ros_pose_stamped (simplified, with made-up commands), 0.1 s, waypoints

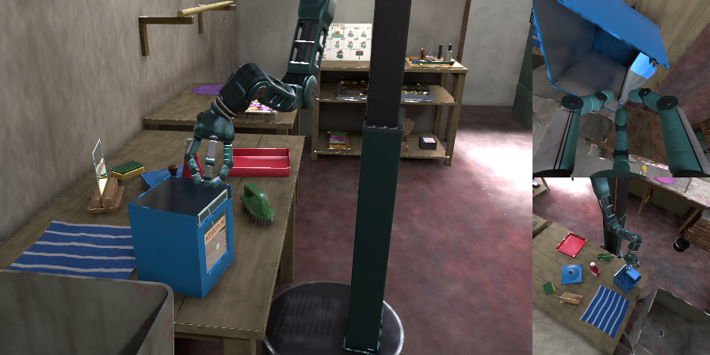R 252 483 1012, 7 40 -91, -99 14 -1, 26, tips 0 -22 152, 18 11 153, -19 11 152. Base. Camera -139 1359 1431, 25 -88 -40, -96 -27 -1
pose: {position: {x: 0.2521, y: 0.4826, z: 1.0123}, orientation: {x: -0.644, y: 0.736, z: 0.132, w: 0.160}}
gripper: {position: 0.0263}
thumb: {thumb_x: 0.0000, thumb_y: -0.0216, thumb_z: 0.1524}
index: {index_x: 0.0184, index_y: 0.0106, index_z: 0.1526}
middle: {middle_x: -0.0186, middle_y: 0.0107, middle_z: 0.1524}
base: {forward: 0.0000, left: 0.0000, turn_left: 0.000}

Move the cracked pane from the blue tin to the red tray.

pose: {position: {x: 0.2370, y: 0.4934, z: 1.0075}, orientation: {x: -0.653, y: 0.727, z: 0.142, w: 0.160}}
gripper: {position: 0.0266}
thumb: {thumb_x: 0.0000, thumb_y: -0.0220, thumb_z: 0.1522}
index: {index_x: 0.0191, index_y: 0.0111, index_z: 0.1525}
middle: {middle_x: -0.0188, middle_y: 0.0110, middle_z: 0.1525}
